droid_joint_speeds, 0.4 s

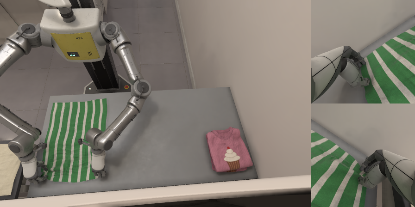R joints 82 48 -100 85 51 -43 82, 807 -182 815, 3 5 -100, 100 0 3, 23, tips 16 34 132, 24 70 135, 7 76 134, -11 71 131. L joints 67 37 -56 67 -132 63 -133, 796 118 818, 3 -5 -100, -100 -2 -3, 46, tips 13 -20 134, 25 -82 136, 6 -82 136, -11 -83 132. Torso joints 626. Base. Camera 925 396 1844, -44 6 -89, 7 100 3

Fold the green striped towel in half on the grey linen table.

[0.00, 0.00, 0.00, 0.00, 0.00, 0.00, 0.00, 0.79, 0.003, 0.002, 0.000, 0.000, -0.002, 0.001, 0.000, -0.006, 0.004, 0.000, -0.010, 0.000, 0.00, 0.00, 0.00, 0.00, 0.00, 0.00, 0.00, 0.52, 0.000, 0.002, -0.001, 0.001, -0.002, -0.001, 0.000, -0.002, 0.000, 0.000, -0.002, 0.000, 0.000, 0.000, 0.000, 0.000]
